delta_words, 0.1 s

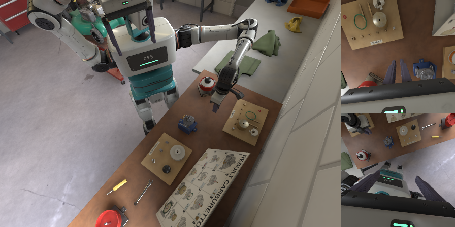R -157 359 520, 0 100 0, -89 0 -46, 128. L 198 742 456, 0 100 0, -60 0 -80, 16. Base. Camera 864, -6 86 51, 100 7 0

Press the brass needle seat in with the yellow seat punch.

R right 0 tipaway 0 L right 50 down 4 away 8 cw 1 B500500500
